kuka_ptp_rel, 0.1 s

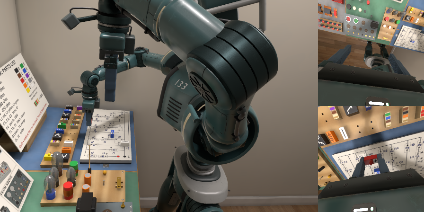R joints 70 66 -86 108 78 -79 44, 418 -315 108, 1 1 -100, -2 -100 -1, 35. L joints 153 41 -110 107 -39 100 -117, 313 162 502, 0 0 -100, 0 -100 0, 110. Torso joints 503. Base. Camera 299 684 724, -17 -87 -45, -98 13 13

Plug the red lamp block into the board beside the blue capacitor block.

R: PTP_REL {A1 -0.35, A2 1.07, A3 -0.22, A4 2.42, A5 -0.48, A6 0.20, A7 -10.27}
R: GRIP(24.8)
